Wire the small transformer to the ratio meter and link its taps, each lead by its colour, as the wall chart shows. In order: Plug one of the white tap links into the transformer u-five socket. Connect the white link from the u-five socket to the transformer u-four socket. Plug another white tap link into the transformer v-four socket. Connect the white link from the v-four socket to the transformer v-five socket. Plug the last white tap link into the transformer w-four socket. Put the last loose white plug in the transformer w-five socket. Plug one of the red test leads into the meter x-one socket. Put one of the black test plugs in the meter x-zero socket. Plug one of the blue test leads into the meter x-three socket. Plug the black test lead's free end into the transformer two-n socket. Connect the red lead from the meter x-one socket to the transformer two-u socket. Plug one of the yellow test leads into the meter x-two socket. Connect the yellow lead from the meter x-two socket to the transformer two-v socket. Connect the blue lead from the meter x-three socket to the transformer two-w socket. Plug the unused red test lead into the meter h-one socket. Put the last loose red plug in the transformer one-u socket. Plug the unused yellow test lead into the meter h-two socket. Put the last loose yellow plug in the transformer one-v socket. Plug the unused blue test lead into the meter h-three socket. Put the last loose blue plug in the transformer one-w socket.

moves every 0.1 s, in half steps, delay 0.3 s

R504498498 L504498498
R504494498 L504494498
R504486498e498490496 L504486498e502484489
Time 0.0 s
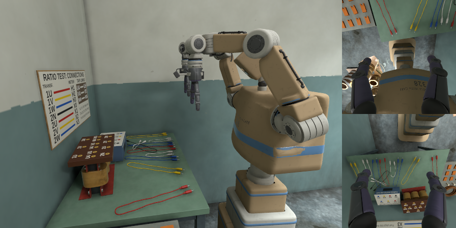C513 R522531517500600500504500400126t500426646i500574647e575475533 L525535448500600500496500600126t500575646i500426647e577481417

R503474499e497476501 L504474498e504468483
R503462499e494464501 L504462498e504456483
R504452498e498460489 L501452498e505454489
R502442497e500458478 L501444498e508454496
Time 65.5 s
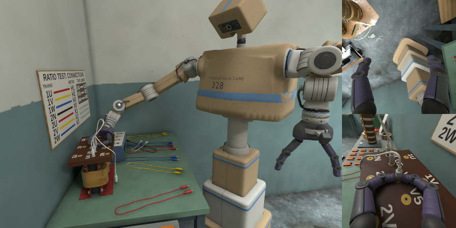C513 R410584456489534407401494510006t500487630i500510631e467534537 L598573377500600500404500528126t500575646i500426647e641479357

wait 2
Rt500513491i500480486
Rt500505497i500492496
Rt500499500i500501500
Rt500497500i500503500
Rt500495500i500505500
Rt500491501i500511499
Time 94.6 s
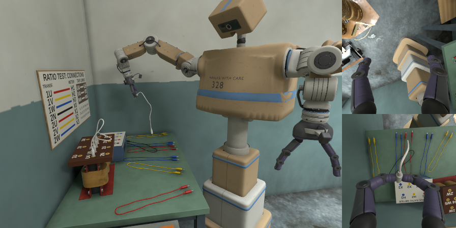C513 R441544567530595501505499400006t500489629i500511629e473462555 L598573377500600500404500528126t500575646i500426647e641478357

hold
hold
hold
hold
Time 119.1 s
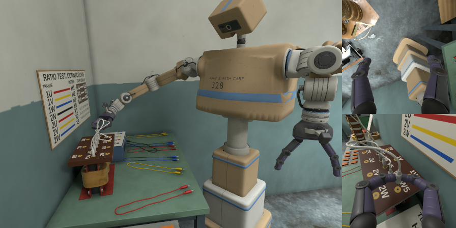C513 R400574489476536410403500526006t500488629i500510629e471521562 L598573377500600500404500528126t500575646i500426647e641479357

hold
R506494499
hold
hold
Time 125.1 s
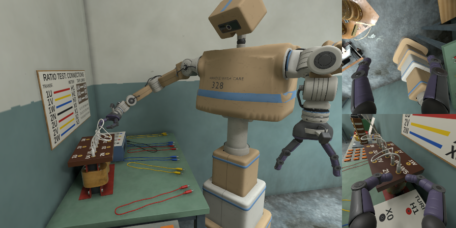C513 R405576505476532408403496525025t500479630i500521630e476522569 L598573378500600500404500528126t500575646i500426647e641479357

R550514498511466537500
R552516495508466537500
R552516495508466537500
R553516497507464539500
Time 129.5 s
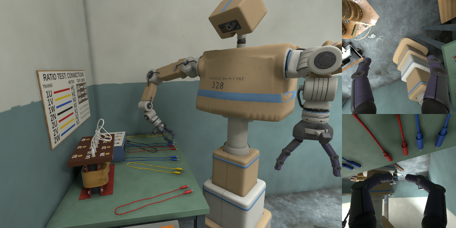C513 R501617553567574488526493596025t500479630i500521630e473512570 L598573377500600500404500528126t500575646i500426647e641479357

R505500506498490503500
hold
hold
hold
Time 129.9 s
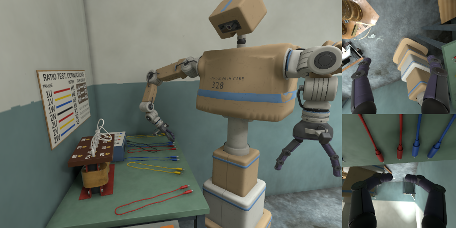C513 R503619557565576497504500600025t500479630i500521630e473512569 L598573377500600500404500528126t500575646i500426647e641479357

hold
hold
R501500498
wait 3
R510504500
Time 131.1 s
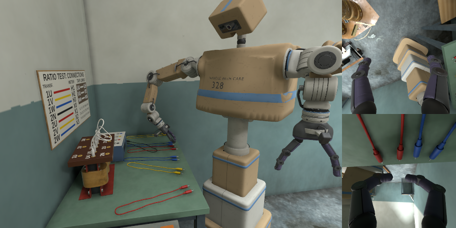C513 R506621557564577498503500600025t500479630i500521630e473513569 L598573377500600500404500528126t500575646i500426647e641479357

R504526501
R487516501
R474508502
R469502503
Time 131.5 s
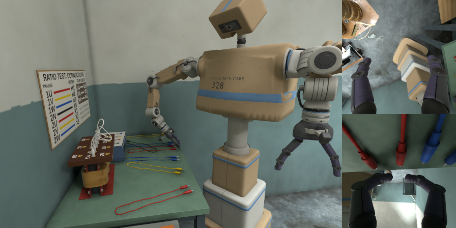C513 R513629557565576497505500600025t500479630i500521630e473519567 L598573377500600500404500528126t500575646i500426647e641479357

R467500502
R467498502
R470498501
R474500502
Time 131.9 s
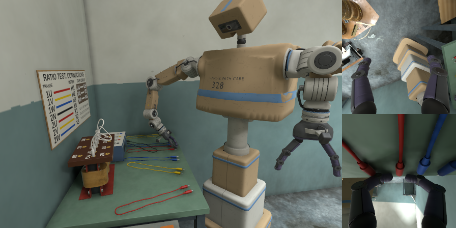C513 R507631557564577496505500600025t500479630i500521630e473522565 L598573377500600500404500528126t500575646i500426647e641479357

R483500503
R492500502
R497500501
hold
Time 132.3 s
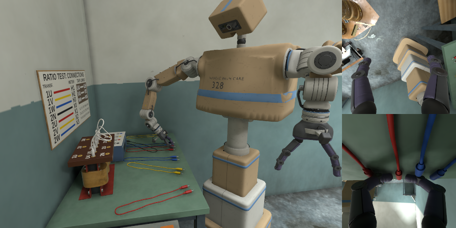C513 R501631558564576496505500600025t500479630i500521630e472523562 L598573377500600500404500528126t500575646i500426647e641479357

hold
Ri500500501
hold
hold
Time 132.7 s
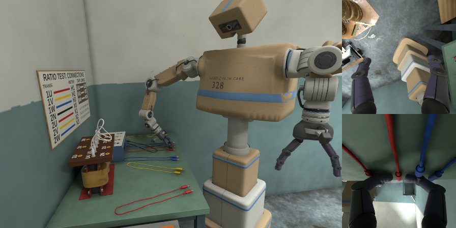C513 R500631558564577496505500600025t500479630i500521630e472523562 L598573377500600500404500528126t500575646i500426647e641479357

Rt500505500i500495500
hold
Ri500495500
Rt500503500i500495500
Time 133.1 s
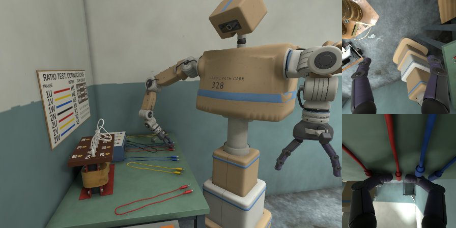C513 R500631558564577497505500600024t500479630i500520630e472523562 L598573377500600500404500528126t500575646i500426647e641479357

Ri500495500
Rt500502500i500495500
Rt500503500i500495500
Rt500501499i500496498
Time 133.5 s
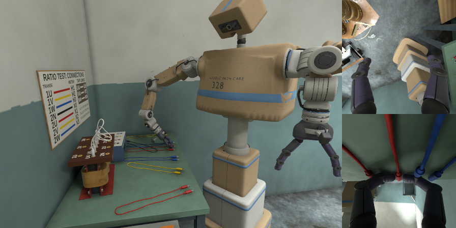C513 R500632558564577497505500600013t500485630i500514630e472523562 L598573377500600500404500528126t500575646i500426647e641479357

Rt500507495i500487492
Rt500513491i500479485
Rt500511493i500482488
Rt500509496i500486492
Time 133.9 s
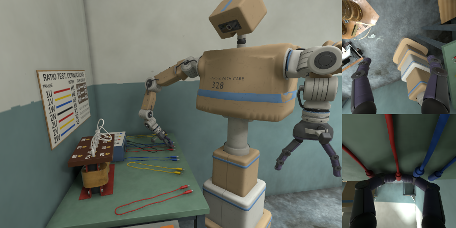C513 R500632558564577497505500600008t500486629i500511630e472523562 L598573377500600500404500528126t500575646i500426647e641479357

Rt500507497i500488494
hold
Rt500508496i500486492
Rt500510494i500483489
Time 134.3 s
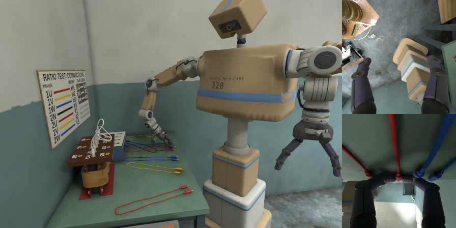C513 R500632558564577497505500600007t500487629i500511630e472523562 L598573377500600500404500528126t500575646i500426647e641479357

R503494499t500512493i500481487
R503488499t500514492i500479485
R504478501t500510494i500483489
R506466502t500506497i500488493
R516454501
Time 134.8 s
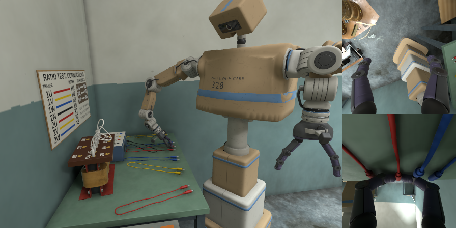C513 R500631558564577497505500600007t500487629i500511630e472523562 L598573377500600500404500528126t500575646i500426647e641479357

R532448500
R550446501
R570448500t500508496i500487492
R585450500t500507497i500488493
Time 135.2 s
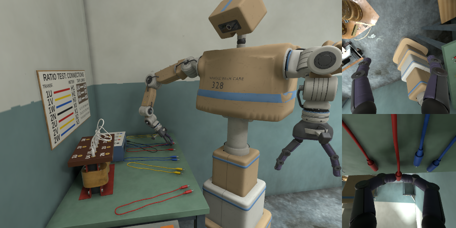C513 R501625558564577497505500600007t500487629i500511630e472517566 L598573377500600500404500528126t500575646i500426647e641479357

R593452503
R591452502
R588452500
R564458498497502505500
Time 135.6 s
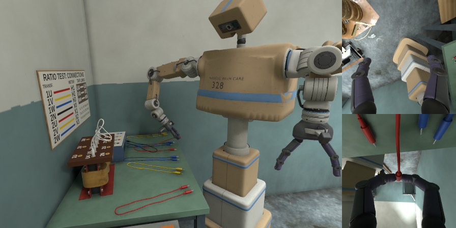C513 R515614558564577497505500600007t500487629i500511630e475506573 L598573377500600500404500528126t500575646i500426647e641479357

R532466495495502514500
R487476491492500522500t500508495i500485491
R443486488491500530500t500506496i500488493
R409492484488500538500t500508495i500485491
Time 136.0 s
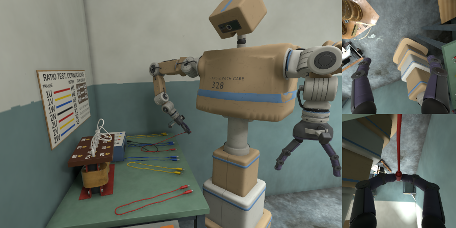C513 R531605558563578496505501600007t500487630i500511630e479498578 L598573377500600500404500528126t500575646i500426647e641479357

R390494480488498543500t500506496i500488492
R384492478489498544500t500508495i500485491e529462515
R382492477490498546500t500510494i500483489e529472515
R382488477492496548500t500512493i500480487
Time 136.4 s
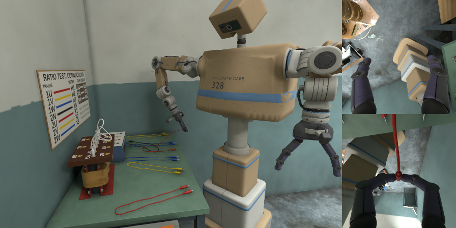C513 R521602555545589491504508600007t500487629i500511630e483488581 L598573377500600500404500528126t500575646i500426647e641479357

R384484478494496547500t500513491i500478484
R383480476495496545500t500515490i500476482
R386478475497496547500i500475481
R386476475497496547500
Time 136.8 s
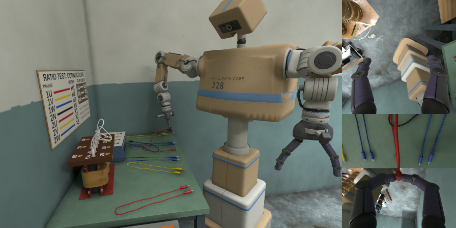C513 R491601549510598485497516599007t500487629i500511630e489480583 L598573377500600500404500528126t500575646i500426647e641479357

R384472474499498548500
R387472473500498546500
R388470472501498544500e493526503
R388472472503500546500
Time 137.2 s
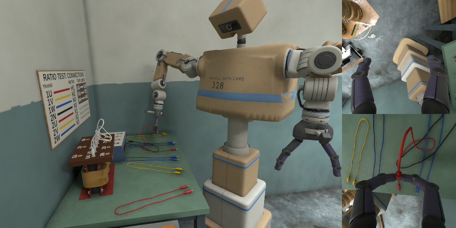C513 R469597544482597482490516598007t500487629i500511630e490480584 L598573377500600500404500528126t500575646i500426647e641479357

R387474471504502544500
R393478472505502542500
R398478471504502539500
R410486475506504533500
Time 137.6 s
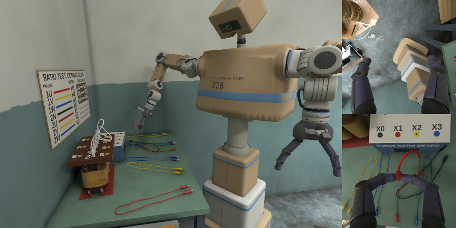C513 R443591538453586483484511598007t500487629i500511630e488485584 L598573377500600500404500528126t500575646i500426647e641478357

R430498481505504525500
R450510485504502519500
R468524490502502511500
R482530495501502506500
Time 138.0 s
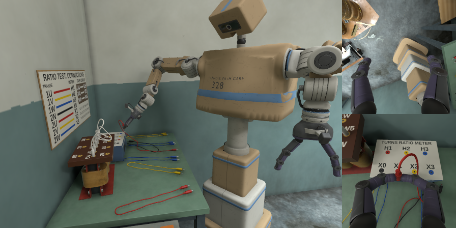C513 R421587533431571487484503599007t500487630i500511630e481493580 L598573377500600500404500528126t500575646i500426647e641479357

R489528498t500514490i500477482
R496520499t500513492i500479485
R501510498t500509494i500484489
R503504499t500506496i500488492
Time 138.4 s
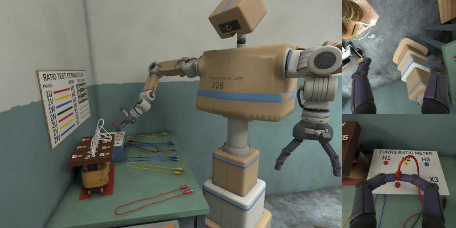C513 R412591531425565489486500599007t500487630i500511630e476500575 L598573377500600500404500528126t500575646i500426647e641479357

hold
hold
hold
R503498499
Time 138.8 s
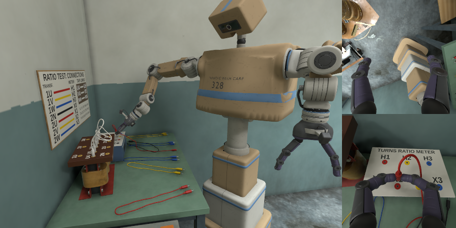C513 R411595531424565489486500599007t500487630i500511630e475503573 L598573377500600500404500528126t500575646i500426647e641479357

R507502500501500503500
R509504501499500504500
R512506501
R511504502499500504500
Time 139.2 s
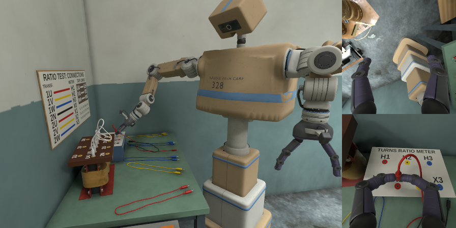C513 R411595531424564489486500599007t500487629i500510630e475503573 L598573377500600500404500528126t500575646i500426647e641479357

R512504501
R512506501499500504500
R510506500
R507504500
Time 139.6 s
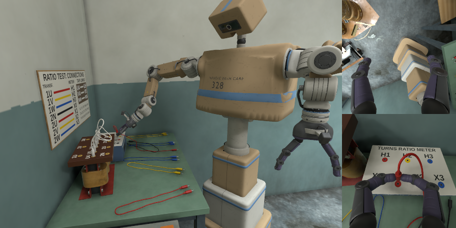C513 R412597531423562489486500599007t500487629i500510630e474505573 L598573377500600500404500528126t500575646i500426647e641479357

R506506502
R503508502
R502508501
R503508499499500502500
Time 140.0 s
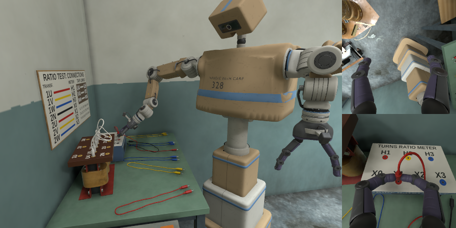C513 R414598531422561489486500599007t500487629i500510630e474507572 L598573377500600500404500528126t500575646i500426647e641479357

R503508499
R503510499t500508495i500487492
R503512499t500510494i500485490
R503512499t500511493i500482488
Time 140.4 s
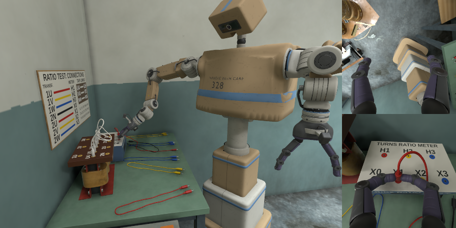C513 R414601531421561489486500599007t500487629i500510630e474509571 L598573377500600500404500528126t500575646i500426647e641479357

R504512501t500513492i500480486
R504514501t500514491i500478484
R504516501t500516490i500476482
R503518499
